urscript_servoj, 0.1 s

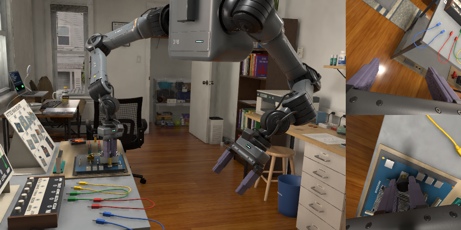R joints 59 60 -114 115 -46 -33 -147, 257 -295 89, 0 0 -100, 98 20 0, 23. L joints -54 3 38 129 -62 -23 -137, 192 330 171, 53 -28 -80, -8 -96 28, 94. Torso joints 612. Camera 858 932 517, -60 -78 -18, -80 60 3
servoj([1.0357, 1.0479, -1.9945, 2.0034, -0.8090, -0.5794, -2.5668]) # right
rq_move(191) # right
servoj([-0.9342, 0.0603, 0.6680, 2.2450, -1.0792, -0.3965, -2.3967]) # left
rq_move(0) # left
set_torso([0.612])

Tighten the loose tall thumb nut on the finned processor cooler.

servoj([0.9867, 1.0599, -1.9324, 1.9963, -0.8249, -0.5840, -2.1311]) # right
rq_move(254) # right
